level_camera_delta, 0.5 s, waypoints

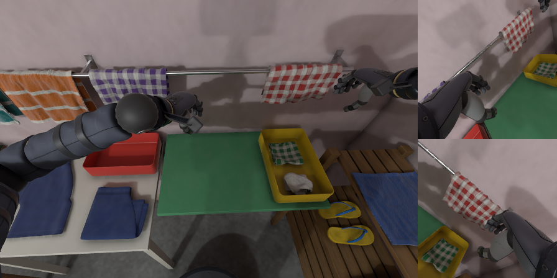R 394 352 448, -4 96 28, -15 -28 95, 46, tips 15 17 124, 21 77 125, 4 77 125, -13 78 122, -28 80 109. L -43 388 390, 19 95 24, -34 29 -89, 45, tips 15 -17 124, 21 -77 125, 4 -77 126, -12 -77 121, -27 -79 110. Base. Head 0 50. Camera 1529, 0 77 64, 100 0 0

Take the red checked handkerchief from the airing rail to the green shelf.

R504444561501500500501t500501500i500499500m500500500r500500500l500499500 L659423587508478493501t500501500i500501500m500500500r500500500l500499500 B500500500 E501500
